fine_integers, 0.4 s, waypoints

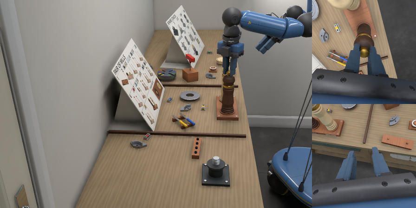R 408 -105 1004, 71 -3 -71, -5 -100 0, 36. L 686 146 1021, 0 0 -100, -58 82 0, 21. Base. Camera 1323 1490 1614, -21 -87 -45, -97 25 -4
40835,-10521,100390,28866,-694,11939,3585,68632,14584,102096,9516,-29878,49,2075,0,0,0

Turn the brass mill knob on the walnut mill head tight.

40876,-10549,100373,28892,-571,11929,3585,68625,14593,102073,-4140,-31135,33,1086,-46,0,0
